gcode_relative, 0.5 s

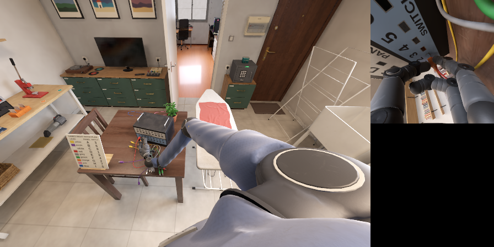R 962 -114 816, 99 -6 -10, -4 57 -82, 0, tips 0 -15 168, 15 10 177, -15 -25 119. Base. Camera 128 -49 1730, 61 -39 -69, -54 -84 0

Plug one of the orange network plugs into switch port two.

G91 G1 X2.8 Y-0.6 Z-0.5 A-0.6 B0.0 C0.5 S0.0
